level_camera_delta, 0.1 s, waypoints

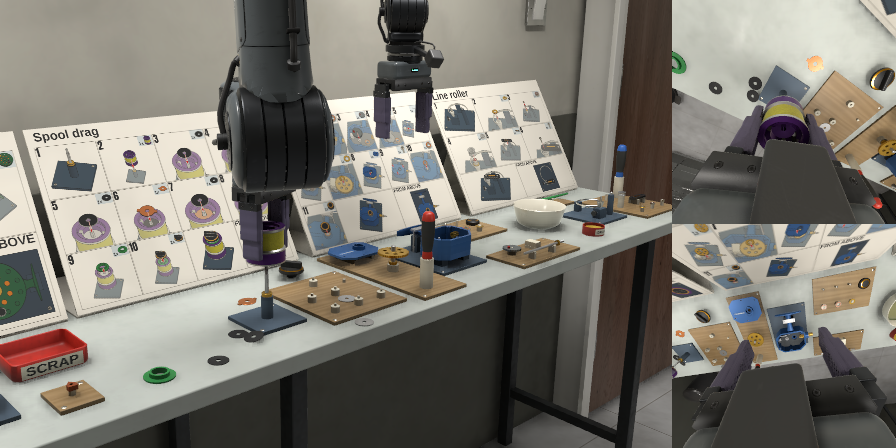R 124 221 1459, 0 100 0, 75 0 66, 94. L -101 338 1104, 0 100 0, 46 0 89, 57. Camera 1254, 0 27 96, 100 0 0

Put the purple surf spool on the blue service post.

R500500500 L501503500500499500490
